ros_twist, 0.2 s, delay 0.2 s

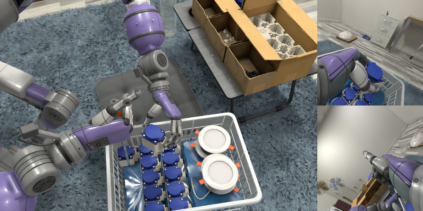R 505 70 691, -18 98 2, 98 18 1, 0, tips 71 93 79, 22 36 64, 5 35 57, -12 35 59. L 526 140 398, -7 -78 -62, -100 8 0, 64, tips 15 -5 124, 21 -80 125, 4 -88 126, -13 -83 122. Camera 751 -225 1166, -29 50 -82, 89 44 -4

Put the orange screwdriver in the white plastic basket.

right_twist: {linear: {x: -0.005, y: 0.004, z: -0.036}, angular: {x: -0.08, y: -0.10, z: 0.07}}
right_gripper: {position: 0.000}
right_thumb: {thumb_x: 0.000, thumb_y: 0.000, thumb_z: 0.000}
right_index: {index_x: 0.000, index_y: 0.000, index_z: 0.000}
right_middle: {middle_x: 0.000, middle_y: 0.000, middle_z: 0.000}
right_ring: {ring_x: 0.000, ring_y: 0.000, ring_z: 0.000}
left_twist: {linear: {x: -0.006, y: 0.071, z: 0.005}, angular: {x: -0.01, y: 0.02, z: 0.59}}
left_gripper: {position: 0.049}
left_thumb: {thumb_x: 0.000, thumb_y: 0.000, thumb_z: 0.000}
left_index: {index_x: 0.000, index_y: 0.000, index_z: 0.000}
left_middle: {middle_x: 0.000, middle_y: 0.000, middle_z: 0.000}
left_ring: {ring_x: 0.000, ring_y: 0.000, ring_z: 0.000}
